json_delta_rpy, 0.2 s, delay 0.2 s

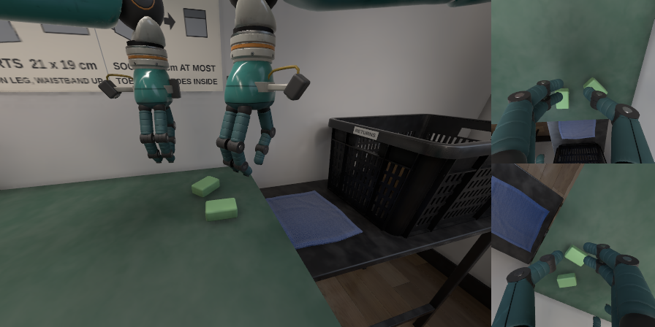R 470 -10 154, 0 1 -100, -77 64 0, 30, tips 0 -24 145, 12 23 147, -12 24 146. L 529 160 151, 1 0 -100, 99 14 1, 30, tips 0 24 146, 12 -23 147, -12 -23 147. Base. Head 0 24. Camera 200 -1 269, 91 0 -41, 0 -100 0

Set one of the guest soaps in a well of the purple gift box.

{"base": {"forward": -0.9, "left": -7.1, "turn_left": -0.6}}
